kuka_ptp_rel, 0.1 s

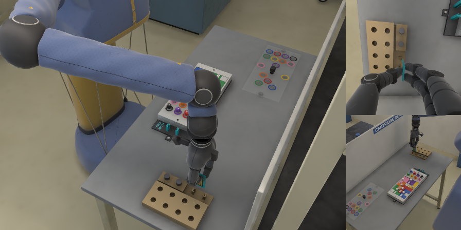R joints 110 42 -118 84 -74 19 29, 868 -371 971, -1 8 -100, -20 98 8, 0, tips 0 -12 176, 15 11 178, -15 10 178. Torso joints 674. Base. Camera 1201 -902 1916, -43 52 -74, 76 65 1

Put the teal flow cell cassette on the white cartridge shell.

PTP_REL {A1 0.46, A2 1.50, A3 1.05, A4 4.23, A5 0.06, A6 -1.59, A7 2.80}
